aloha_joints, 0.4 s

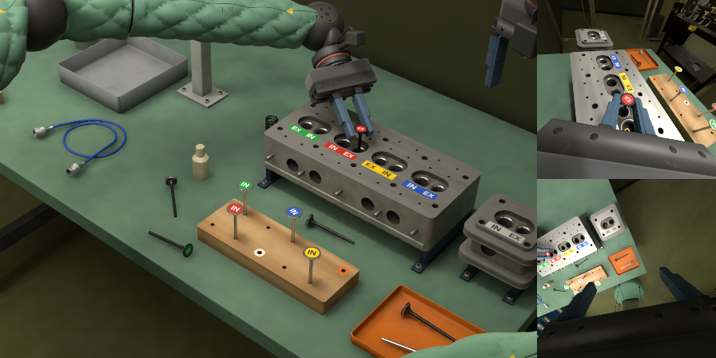R joints 112 32 -91 80 -74 103 -131, 870 -157 425, 0 0 -100, 0 -100 0, 110. L joints 93 38 -105 65 -21 76 -97, 937 194 144, -25 -83 -50, -95 30 -2, 23. Torso joints 636. Camera 31 -675 1040, 49 60 -63, 78 -62 2
[1.621, 0.665, -1.828, 1.138, -0.375, 1.330, -1.687, 0.21, 1.956, 0.564, -1.588, 1.393, -1.288, 1.806, -2.281, 1.00, 0.636]

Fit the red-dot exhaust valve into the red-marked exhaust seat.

[1.611, 0.662, -1.828, 1.133, -0.379, 1.331, -1.692, 0.01, 1.956, 0.564, -1.588, 1.394, -1.288, 1.806, -2.281, 1.00, 0.636]
